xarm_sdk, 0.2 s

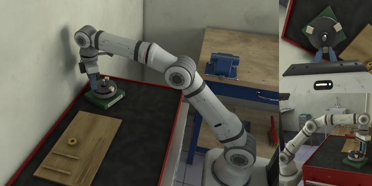R 694 -54 79, -1 0 -100, -60 80 0, 21. Base. Camera 272 709 708, 21 -75 -62, -96 -28 0
arm.set_servo_cartesian([694.4, -54.4, 78.8, 179.8, -0.3, -142.9])
arm.set_gripper_position(159)
base.move(0.0, 0.0, 0.0)

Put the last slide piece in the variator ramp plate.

arm.set_servo_cartesian([694.5, -54.5, 78.6, 179.8, -0.2, -142.9])
arm.set_gripper_position(249)
base.move(-0.2, 0.1, 0.0)
